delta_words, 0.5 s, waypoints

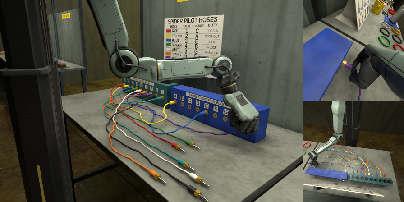R 338 364 798, 1 96 27, 58 21 -78, 0, tips 21 46 129, 25 64 132, 8 54 76, -14 52 67. Base. Camera 415, 0 29 96, 100 0 0

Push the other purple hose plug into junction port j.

R left 1 up 1 tipaway 0t501495498i499507497m500499508r500497507 B501500501
